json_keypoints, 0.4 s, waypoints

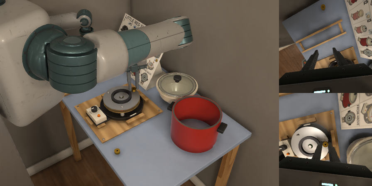R 600 5 100, 1 0 -100, 77 -63 1, 25. L 583 270 149, 0 0 -100, 81 -58 0, 64. Base. Camera -251 -665 961, 62 46 -64, 58 -81 -2
{"right": {"points": [599.0, 5.5, 219.7, 582.4, 19.4, 99.5, 617.0, -8.9, 99.8]}, "left": {"points": [582.9, 269.8, 268.8, 617.4, 245.7, 148.9, 549.5, 294.4, 148.7]}, "base": [0.0, 0.0, 0.000]}

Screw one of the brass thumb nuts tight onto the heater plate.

{"right": {"points": [599.5, 6.6, 218.1, 589.2, 22.2, 98.0, 610.5, -10.0, 98.2]}, "left": {"points": [582.5, 269.8, 268.9, 617.2, 245.1, 149.2, 549.6, 294.3, 148.7]}, "base": [-0.3, 0.0, 0.000]}
